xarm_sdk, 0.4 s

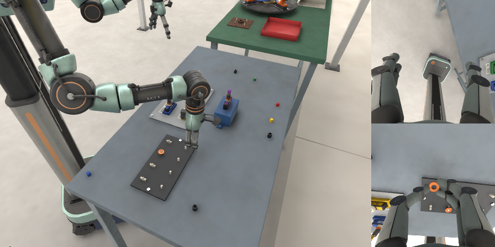R 441 -419 884, 0 0 -100, -58 -82 0, 11, tips 0 -14 145, 12 15 146, -12 13 146. L 509 257 994, 0 0 -100, 31 -95 0, 126, tips 0 75 145, 12 -74 147, -12 -74 147. Base. Camera 231 -929 1512, 23 67 -70, 94 -33 0
right.set_servo_cartesian([441.1, -418.8, 883.9, 179.8, -0.3, -35.2])
right.set_gripper_position(76)
right.move_thumb(0.0, -14.3, 144.8)
right.move_index(11.5, 15.5, 146.2)
right.move_middle(-11.5, 12.6, 146.2)
left.set_servo_cartesian([509.2, 257.1, 994.2, -180.0, -0.2, 18.3])
left.set_gripper_position(850)
left.move_thumb(0.0, 75.1, 145.5)
left.move_index(11.5, -74.1, 146.5)
left.move_middle(-11.5, -74.1, 146.5)
base.move(0.0, 0.0, 0.0)

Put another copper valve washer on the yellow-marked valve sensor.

right.set_servo_cartesian([466.5, -314.3, 913.6, 179.0, -0.3, -5.8])
right.set_gripper_position(0)
right.move_thumb(0.0, -10.1, 143.0)
right.move_index(11.5, 10.5, 144.3)
right.move_middle(-11.5, 11.1, 145.8)
left.set_servo_cartesian([509.0, 257.9, 994.2, -180.0, -0.1, 18.3])
base.move(0.1, 0.0, 0.0)
